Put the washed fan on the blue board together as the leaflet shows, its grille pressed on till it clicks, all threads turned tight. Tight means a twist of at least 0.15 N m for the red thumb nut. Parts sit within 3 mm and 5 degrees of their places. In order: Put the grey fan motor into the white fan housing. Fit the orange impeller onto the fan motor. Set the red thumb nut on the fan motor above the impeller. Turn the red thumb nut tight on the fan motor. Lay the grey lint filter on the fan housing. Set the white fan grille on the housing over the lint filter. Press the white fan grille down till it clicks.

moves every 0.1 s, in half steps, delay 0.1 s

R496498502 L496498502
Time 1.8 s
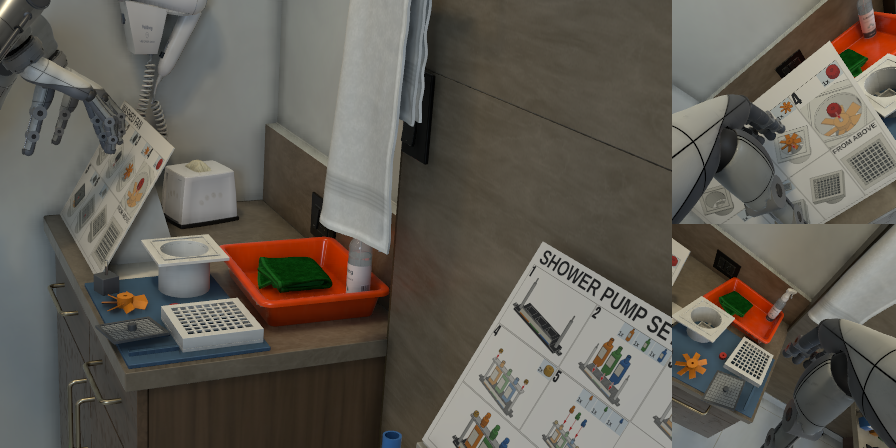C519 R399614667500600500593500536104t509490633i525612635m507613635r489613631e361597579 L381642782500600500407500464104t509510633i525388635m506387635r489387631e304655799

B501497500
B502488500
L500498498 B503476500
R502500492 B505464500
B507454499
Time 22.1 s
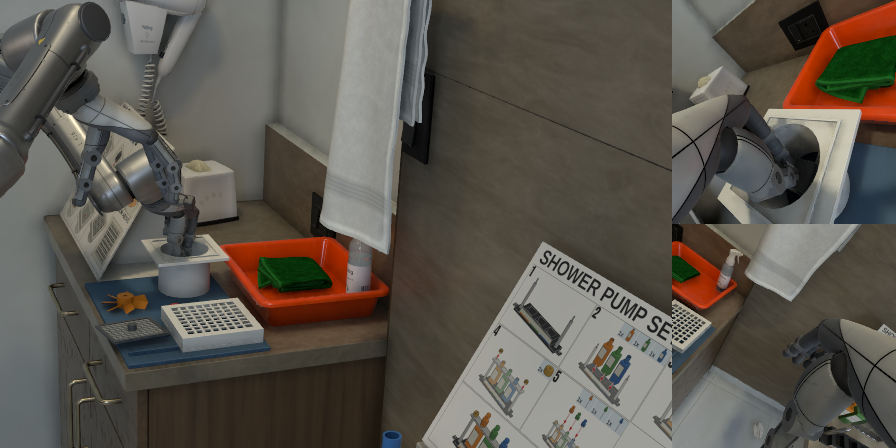C519 R432614608500600500593500536104t509490633i525612635m507613635r489613631e393597521 L435686740502600507467507406000t517460634i518443635m507451568r489454560e352602751

Lt500497499i500502499
Lt500501500i500499500
hold
Lt500501500i500499500
Lt500501500i500499500
Lt500503500i500497500
Lt499504500i499496500
Li499495500m500500502r500501502
Lt500501500i499495500m500499504r500502505
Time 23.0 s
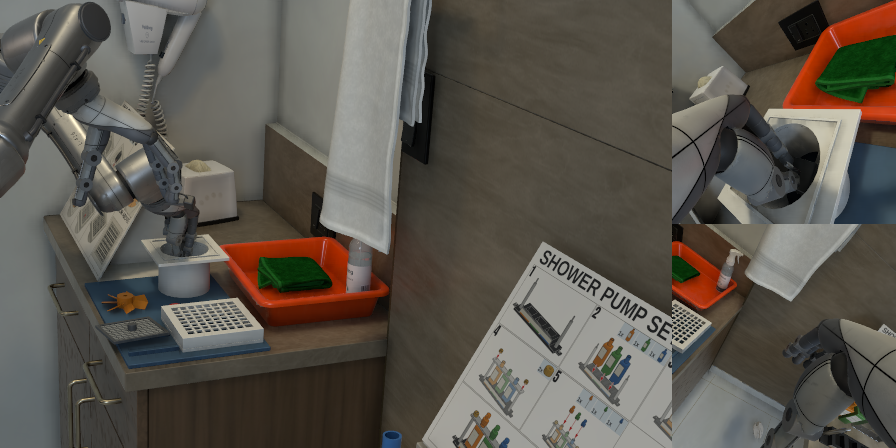C519 R432614608500600500593500536104t509490633i525612635m507613635r489613631e393597521 L435686740502600507467507406003t516465634i518439635m507451568r489454560e352602751

Lm500500505r500503507
Lm500502508r500502507
Li500499500m500502506r500501506
Lm500500504r500500504
Lm500500502
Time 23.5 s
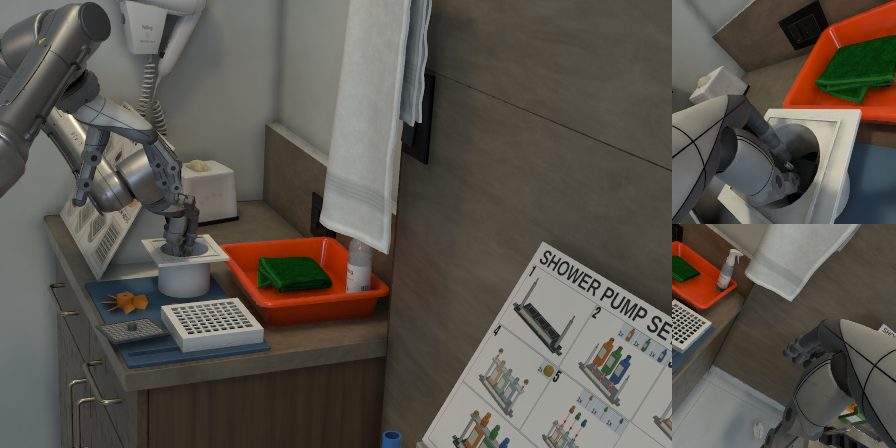C519 R432614608500600500593500536104t509490633i525612635m507613635r489613631e393597521 L435686740502600507467507406005t516465634i517434635m507453577r489457569e352602751

L498496502m500500502r500500501
L498478502
L498454502t499503500i499497500m500500502e498470504
L496428502498502500500t499506500i499494500e492450508
L492412498496504502500t498509500i499491500
L479412481496506502500t499508500i500491500
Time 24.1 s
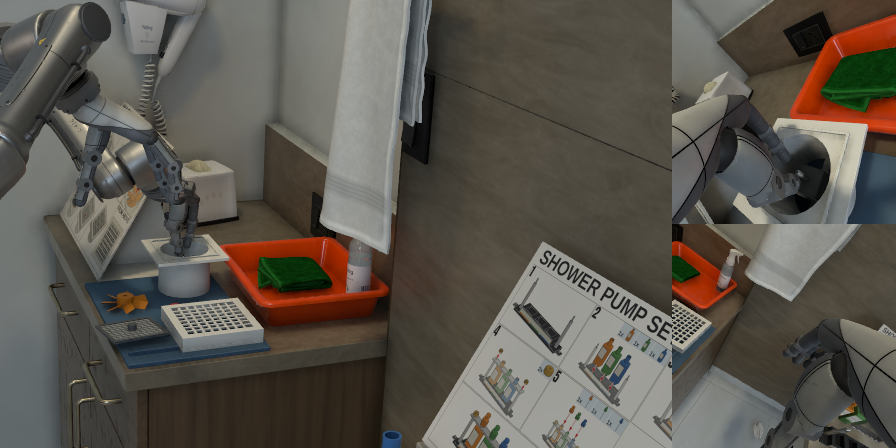C519 R432614609500600500593500536104t509490633i525612635m507613635r489613631e393598521 L435678740502600506466507406009t516467634i517432635m507453580r489457571e350595752

L460428460496506502500t499506500
L443464441496504502500i500497500
L436504432498504502500e498490502
L438542434496504502500
L445564443496506504500
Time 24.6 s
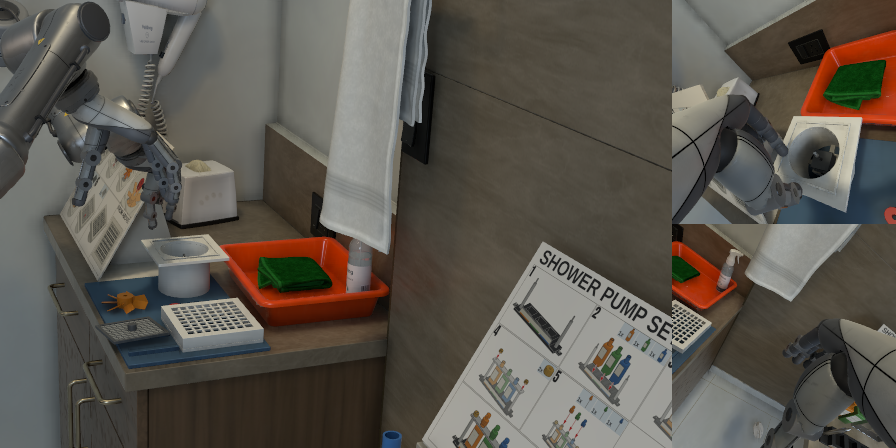C519 R431614608500600500593500536104t509490633i525612635m507613635r489613631e393598521 L424664729502600503462504408022t514476634i517423635m507453580r489457571e346585756

L453576451496506504500
L460572460
L468558470498502502500e513536489
L477540479498502502500
L487520489
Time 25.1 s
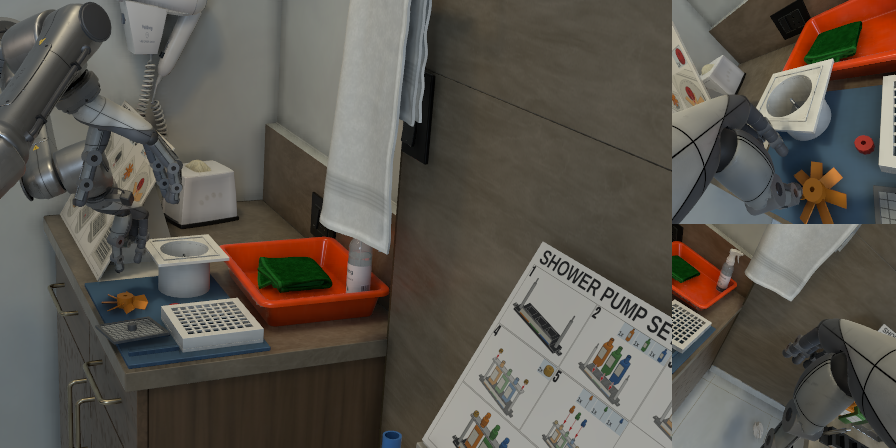C519 R432614609499600500593500536104t509490633i525612635m507613635r489613631e393597521 L413682716500600501458501409022t514476634i516423635m507453580r489457571e348595755

hold
hold
hold
L498512500
L498526500
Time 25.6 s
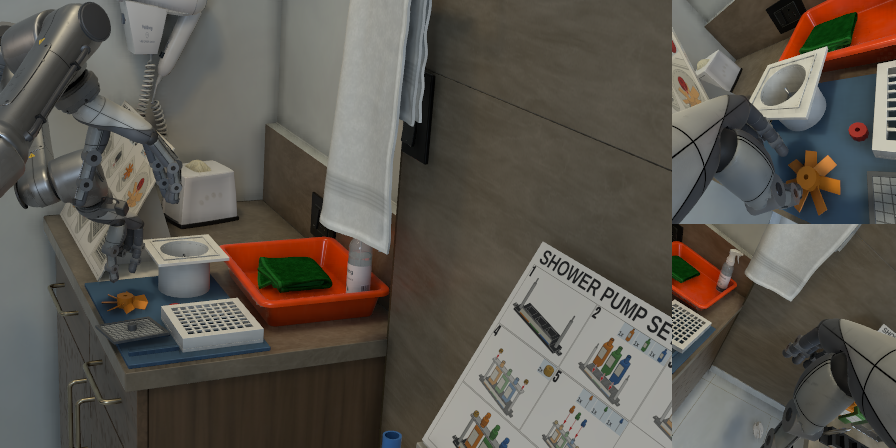C519 R432614608500600500593500536104t509490633i525612635m507613635r489613631e393597521 L412685715500600500458500409022t514476634i516423635m507453580r489457571e349597754

L498538502
L498542502
L498536502
L496526502
L496512500
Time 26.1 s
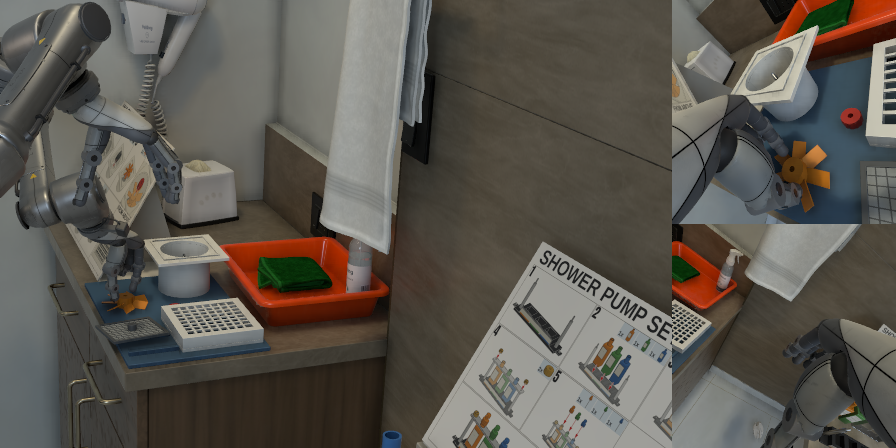C519 R432614609500600500593500536104t509490633i525612635m507613635r489613631e393597521 L412695715499600500458500409022t514476634i516423635m507453580r489457571e350604753

hold
hold
L498498502t500498500i499501500
Lt501495500i500504500
hold
Lt501496500i500505500
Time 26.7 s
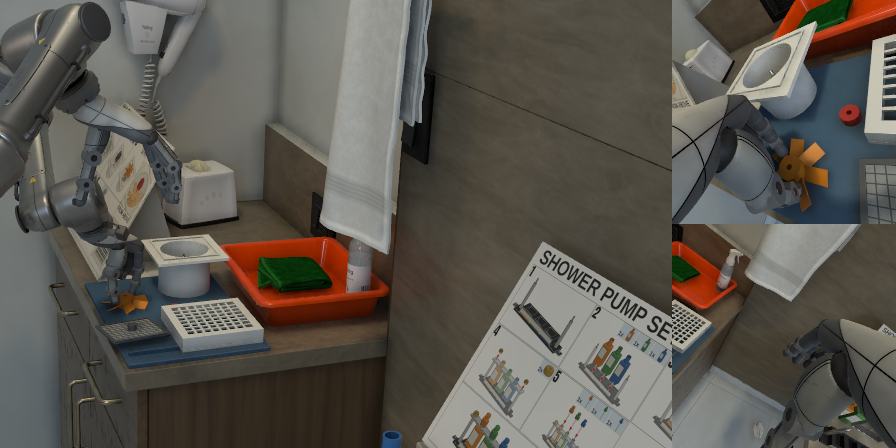C519 R432614608500600500593500536104t509490633i525612635m507613635r489613631e393597521 L412696715500600500458500409017t515472634i516426635m507453580r489457571e350605753

Lt501497500i500504500
hold
Lt500494498i501506498m500500497r500499498
Lt500495499r500500497
Lt501494499i501506499m500500496r500500497
Lt500494499m500500497r500500497
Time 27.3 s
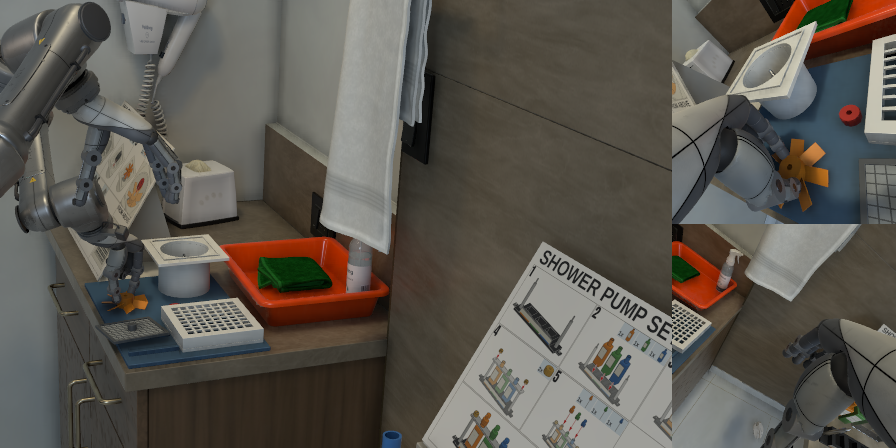C519 R432614608500600500593500536104t509490633i525612635m507613635r489613631e393597521 L412696715500600500458500409013t515470634i517429635m507453578r489456569e350605753

Lt500493499m500500497r500500497
Lt500493499i500507499m500500497r500500497
Li500507498m500500497r500499497
L498496500t501492498i501508498m500500497r500499497
L498482500500504500500t500492498m500500497e500486500
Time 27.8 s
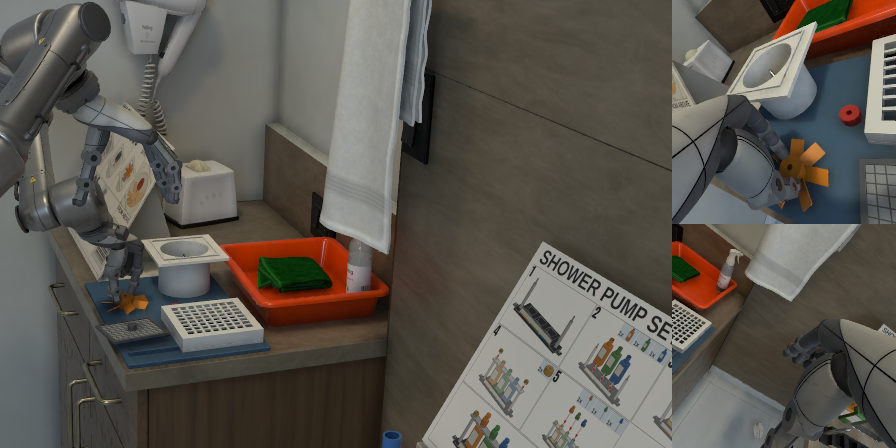C519 R432614608500600500593500536104t509490633i525612635m507613635r489613631e393597521 L412696715500600500458500409013t515470634i516429636m507453573r489456565e350605753

L498462502500506500500t500491498i501508498m500500497r500499498e498470506
L498438502500508498500t501491498m500499497r500499498e493456512
L498422502498510500500t501491498i501509498e487446513
L500404502500514500500t501490498i502510498r500499499
L502408508500516500500t501490498
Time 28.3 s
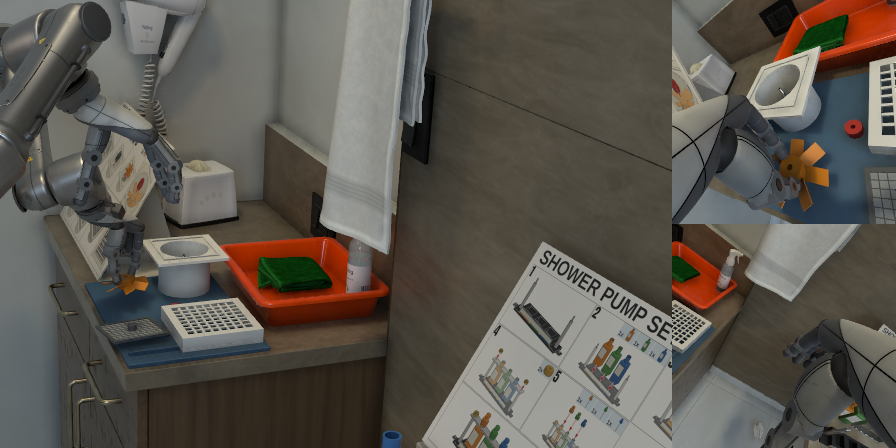C519 R432614609500600500593500536104t509490633i525612635m507613635r489613631e393597521 L412684715500600500452500412013t515470634i516429635m507452569r489454561e348596755

L526432532500514500500t501490497m500500499r500499499
L549466557500512502500t501489497
L562490570500514500500t501491498e487494511
L566502574500516500500t501491498i501510497e494502506
L562508570500514498500t501491498e498514504
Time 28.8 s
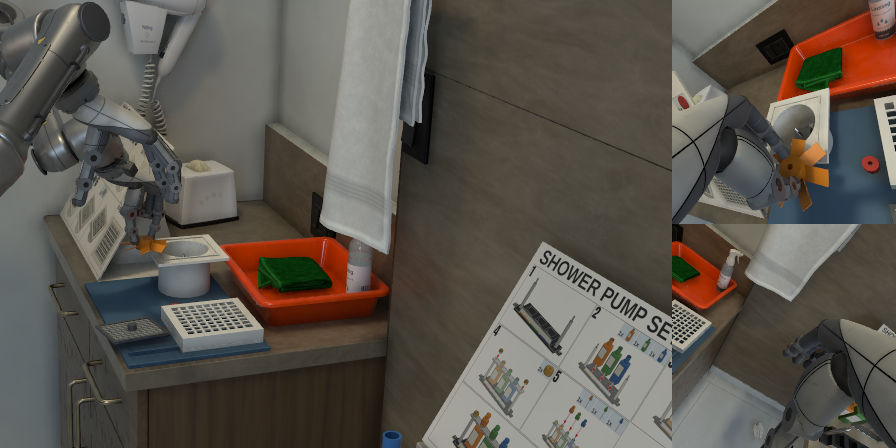C519 R432614608500600500593500536104t509490633i525612635m507613635r489613631e393597521 L421670725499600500441500419013t515469634i517429636m507452568r489453560e343587760

L555510563500512498500t501490498e502516500
L541508550500510498500t501489497i501510497
L528504536500506498500t501488497i502511497
L515502519t501488497
L504500506500502498500t501488497
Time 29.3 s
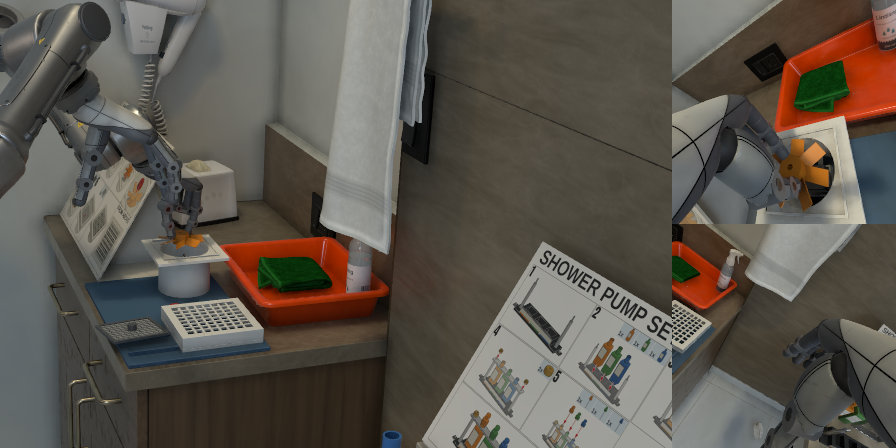C519 R432614609500600500593500536104t509490633i525612635m507613635r489613631e393597521 L435672739499600500433499426013t515469634i516429635m507452568r489453560e342589760

Lt501489497i501511497
Lt501489497
L496500500t501489497
L496504502t501489497
L496508502t501489497
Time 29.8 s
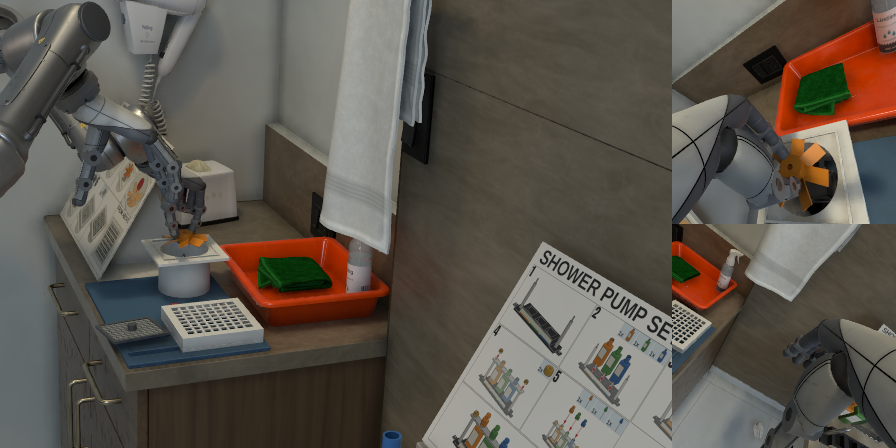C519 R432614608500600500593500536104t509490633i525612635m507613635r489613631e393597521 L436672740499600500432500426013t515469634i516429635m507452568r489453560e342590760

L498510502t501489497
L498510500t501489497
L498510500t501489497
L496508500t501489497
L496508502t501489497
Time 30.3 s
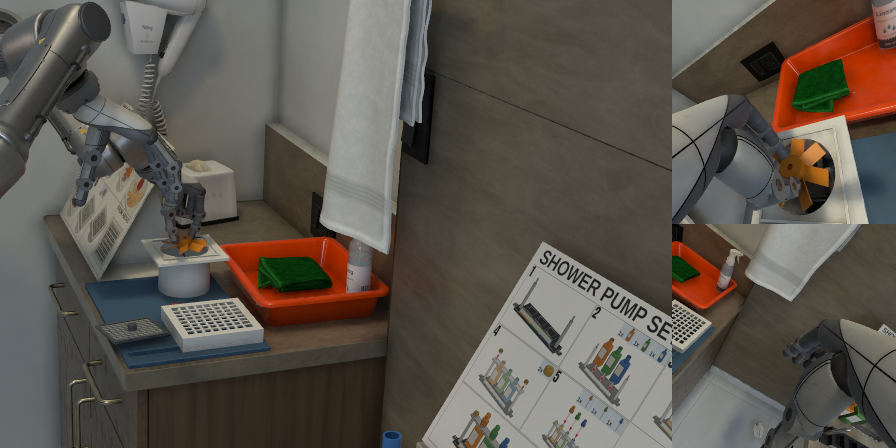C519 R432614609500600500593500536104t509490633i525612635m507613635r489613631e393597521 L436675740499600500432500426013t515469634i516429635m507452568r489453560e343592760

L498508502t501489497
L498508500t501489497
L498508500t501489497
L496510500t501489497
L496510500t501489497
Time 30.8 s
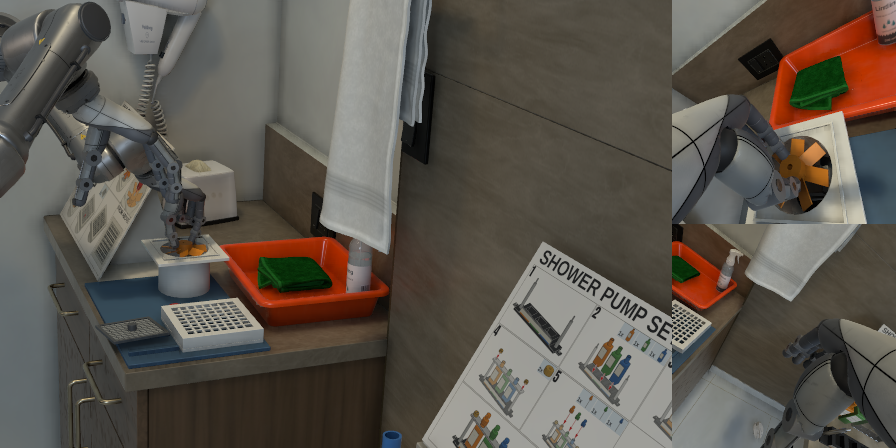C519 R432614609500600500593500536104t509490633i525612635m507613635r489613631e393597521 L436678740499600500432500426013t515469634i516429635m507452568r489453560e343593760

L498508500t501489497
L498508500t501489497
L498508502t501489497
L498510502t501489497
L498510500t500489497
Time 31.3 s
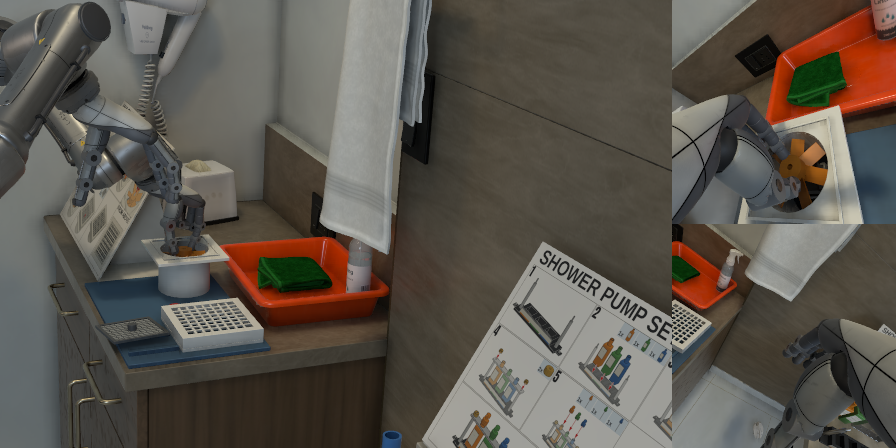C519 R432614609500600500593500536104t509490633i525612635m507613635r489613631e393597521 L436681740499600500432500426013t515469634i516429635m507452568r489453560e343596760

L496510500t500489497
L496510502t500489497
L496510502t500489497
L498508500t500489497
L498506500t500490498i501510498e508502494
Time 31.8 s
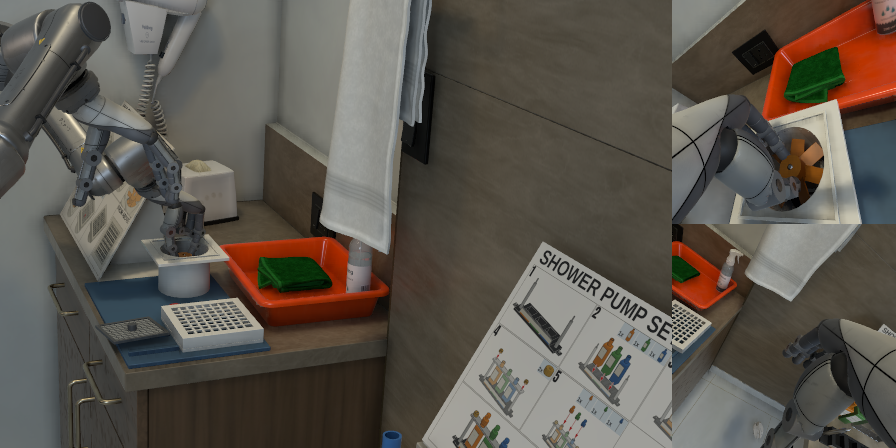C519 R432614609500600500593500536104t509490633i525612635m507613635r489613631e393597521 L435684740499600500432500426013t515469634i516429635m507452568r489453560e344598760

L498506500t500494499i501506499
L498504500t500494499m500500501r500501501
Lt499494499m500500502r500501502
Lt500493499
Lt500493498m500500502
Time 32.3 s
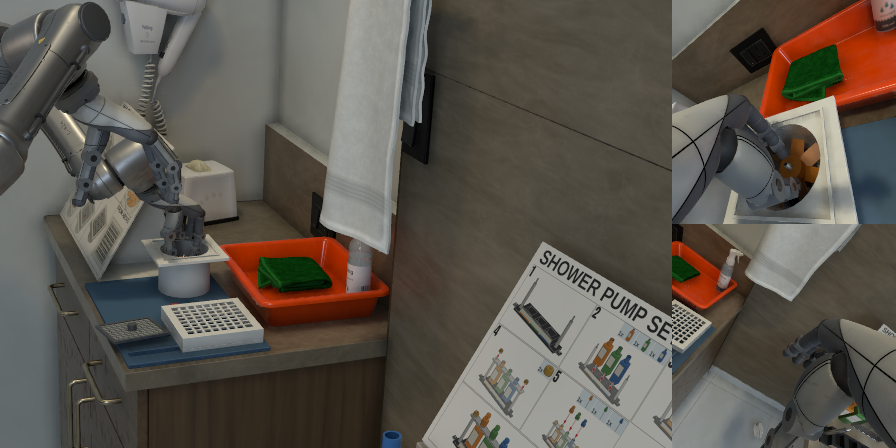C519 R432614608500600500593500536104t509490633i525612635m507613635r489613631e393597520 L436686740499600500432500426013t515470634i516429636m507452568r489454561e344598759

Lt500493498
Lt500495499i501506499
Lt500498500i500502500
Lt500501500i500499500m500500499
hold
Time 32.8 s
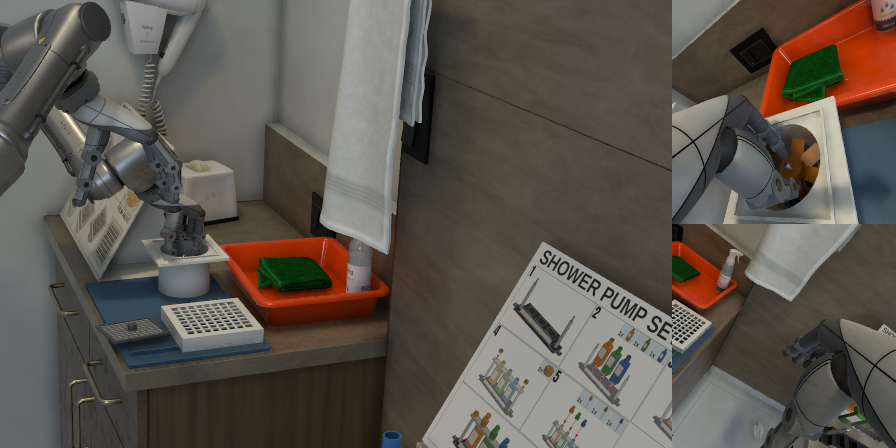C519 R432614608500600500593500536104t509490633i525612635m507613635r489613631e393597520 L436686740499600500432500426015t515471634i516428636m507452570r489454562e344598759

Lt500501500i500499500
Lt500501500i500499500
Lt500503500i500497500
Lt499504500i500496500
Lt500503500m500501504r500501503
Lm499500506r500501505
Lm499500507r500501506
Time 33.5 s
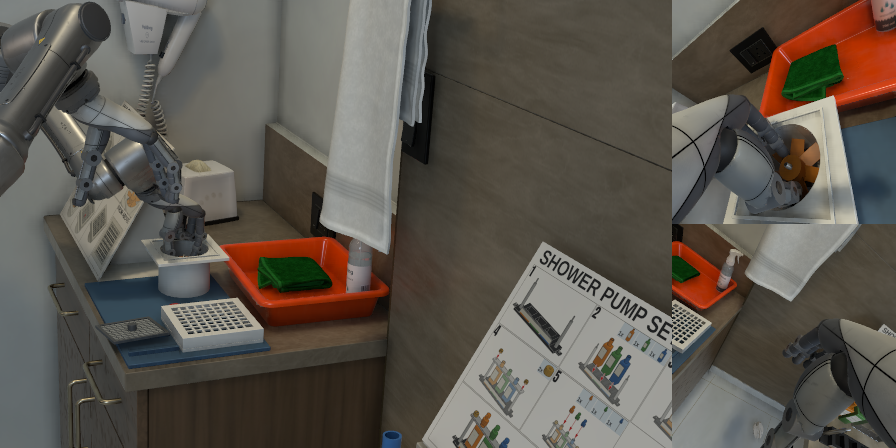C519 R432614609500600500593500536104t509490633i525612635m507613635r489613631e393597520 L436686740499600500432500426021t514475634i516423636m507453571r489455564e344598759

Li500501499m499500506r500501506
Lm500500502
Lm500500502
Lm500500502r500500501
L498496502
L498480502500502500500m500500502
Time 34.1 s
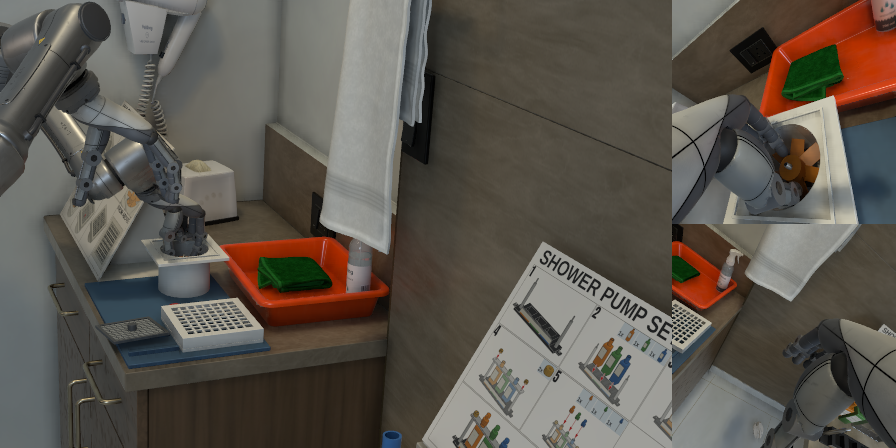C519 R432614609500600500593500536104t509490633i525612635m507613635r489613631e393597520 L436686740499600500432500426020t514475634i517424635m507453578r489456571e344598759

L496458502500508500500t500499500
L496432500500514500500t500497500i500501500
L496414498500518500500t500493499i500506499m500500498r500500498e483450511
L497414478500520500500t499500500i500499500m500500501r500500501e488444503
L499428450500524500500i500499500m500500501e498456494
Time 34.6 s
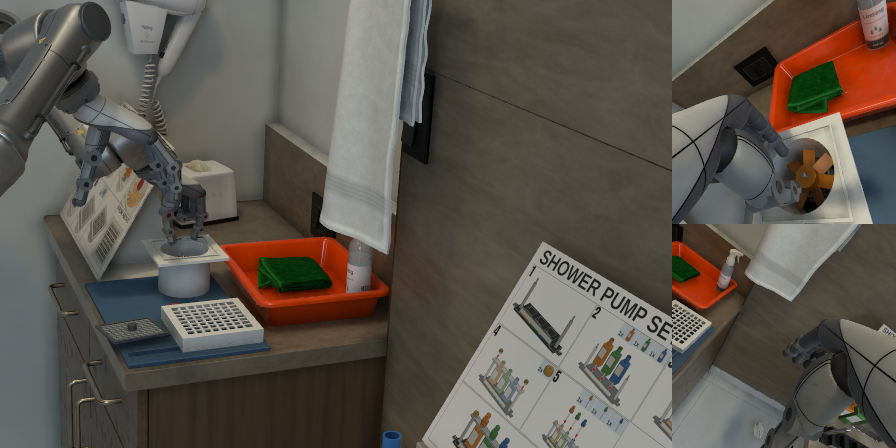C519 R431614609500600500593500536104t509490633i525612635m507613635r489613631e393597520 L435671740500600500425500434015t515471634i517426635m507453579r489456570e340587762

L500464426500522500500e513480485
L501506412498520500500e527504476
L501544418498522500500
L500568434500524500500
L497578448500522500500
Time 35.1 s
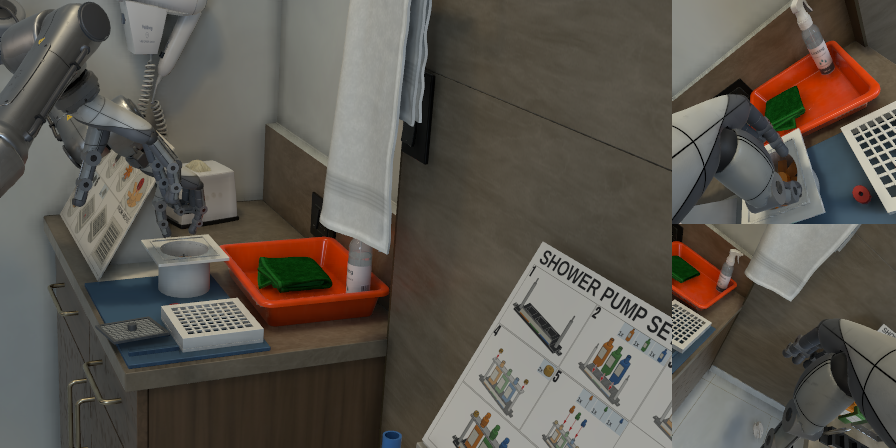C519 R432614608500600500593500536104t509490633i525612635m507613635r489613631e393597521 L436668721500600500414500449019t515474634i517424635m507453580r489456572e344586758

L497576454498518500500
L496562464498514498500e517544485
L497542476498510498500e513532489
L497520488
hold
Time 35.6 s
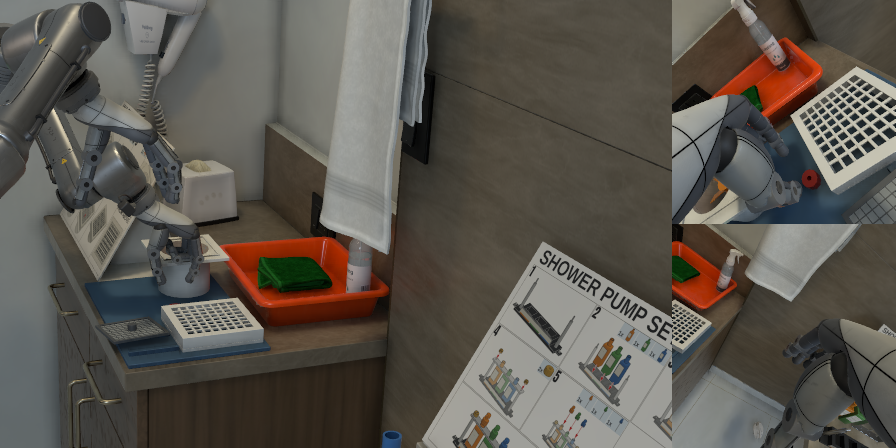C519 R432614608500600500593500536104t509490633i525612635m507613635r489613631e393597521 L436685710500600500407500463019t515474634i517424635m507453580r489456572e349598754

L496500502
hold
hold
hold
L498512500
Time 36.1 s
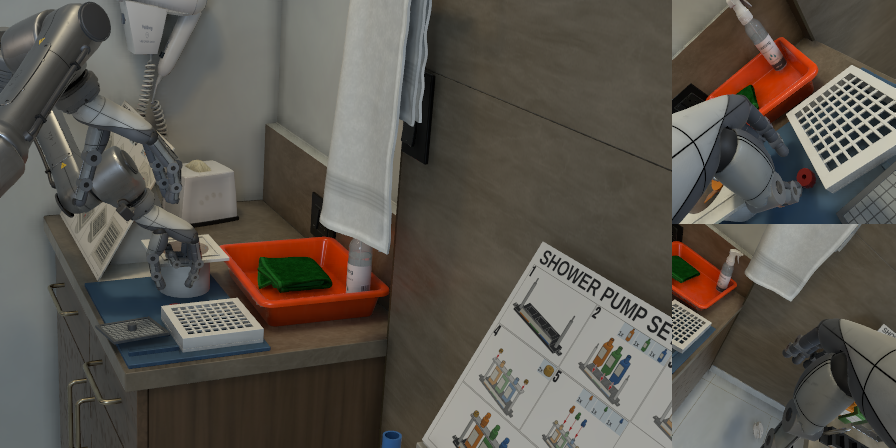C519 R432614608500600500593500536104t509490633i525612635m507613635r489613631e393597521 L436687710500600500407500463019t515474634i517424635m507453580r489456572e349600754

L498528502
L498538502
L498542502
L498534500
L496526500
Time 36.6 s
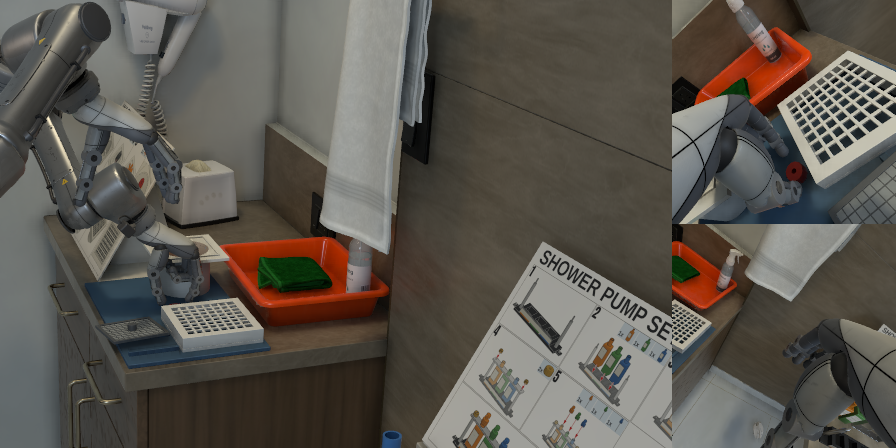C519 R432614608500600500593500536104t509490633i525612635m507613635r489613631e393597521 L436695710500600500407500463019t515474634i517424635m507453580r489456572e349605754

L498512500
Le502500496
hold
Lt500498500
Lt501495500i500503500
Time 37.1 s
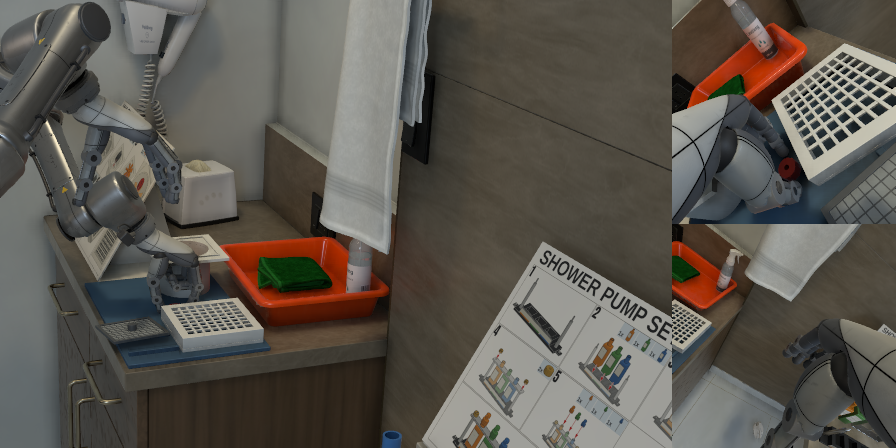C519 R432614608500600500593500536104t509490633i525612635m507613635r489613631e393597521 L436698709500600500407500463019t515474634i517424635m507453580r489456572e350608753

Li500506500
Lt501496500i500508500
Lt500496500i499503500
Li499503500
Lt500498499i500502499r500500499
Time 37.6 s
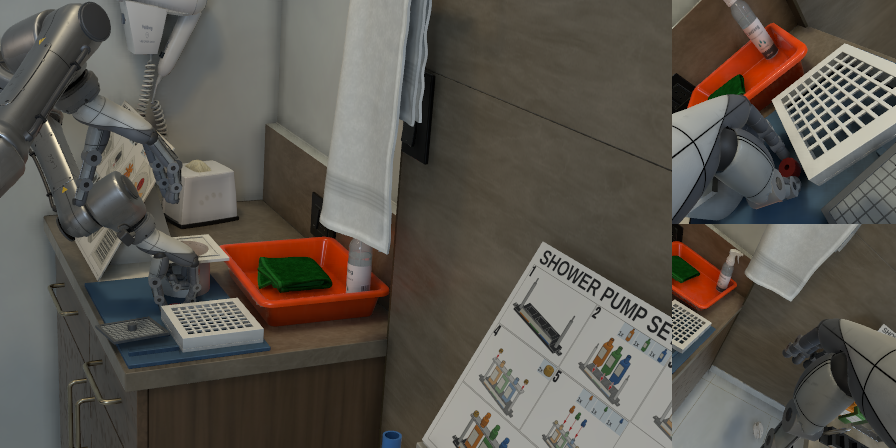C519 R432614608500600500593500536104t509490633i525612635m507613635r489613631e393597521 L436698709500600500407500463011t515468634i516430635m507453580r489456572e350608753

Lt500494498i501507498m500500497r500500497
Lt500490497i502512497
Lt501489497m500500496r500500497
Lt500489497m500500497r500500497
Lt500488497m500500497r500500497
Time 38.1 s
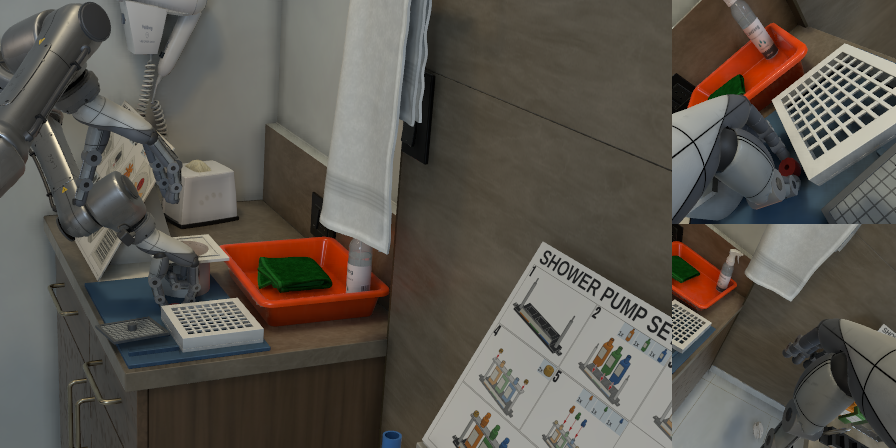C519 R432614608500600500593500536104t509490633i525612635m507613635r489613631e393597521 L436698709500600500407500463009t516467634i517432635m507453577r489456568e350608753

Lt500488497i501511497m500500497r500500497
Lt500488497m500500497r500500497
Lt500489497m500500497r500499497
L498496502t500489497i502511497m500500497r500499497
L498484502t500489497m500500497r500499497
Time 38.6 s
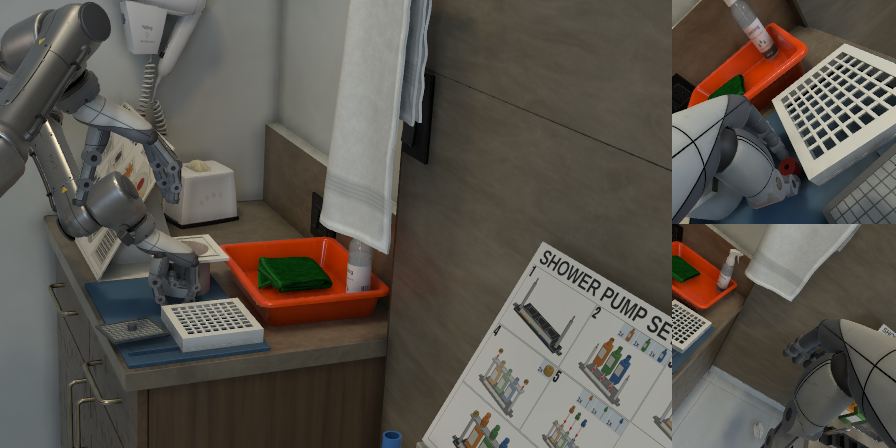C519 R432614608500600500593500536104t509490633i525612635m507613635r489613631e393597521 L436698709500600500407500463009t516467634i516432635m507453572r489455563e350608753

L496466500t500489497m500500497
L496446494500498500500t500489497m500499497r500499498
L499430490500496500500t500489497e506452496
L498418498500494500500t500489497m500499499r500499499e502440498
L497416510500490500500t500489497
